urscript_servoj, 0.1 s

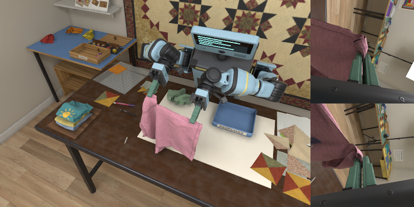R joints 150 27 -84 76 -117 73 -38, 712 -166 364, 88 0 -47, 47 -1 88, 5. L joints 145 11 -87 73 -124 76 154, 707 24 294, 87 -1 -49, 49 -2 87, 4. Torso joints 347. Base. Camera 1265 152 900, -65 -35 -68, -46 89 -1
servoj([2.6127, 0.4744, -1.4726, 1.3298, -2.0448, 1.2813, -0.6588]) # right
rq_move(244) # right
servoj([2.5303, 0.1872, -1.5168, 1.2801, -2.1609, 1.3238, 2.6934]) # left
rq_move(245) # left
set_torso([0.347])
set_base([0.000, 0.000, 0.0000])

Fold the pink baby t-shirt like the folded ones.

servoj([2.5791, 0.4951, -1.4872, 1.3168, -2.1018, 1.2019, -0.6849]) # right
rq_move(240) # right
servoj([2.5032, 0.1416, -1.5395, 1.2285, -2.2314, 1.2699, 2.7240]) # left
rq_move(240) # left
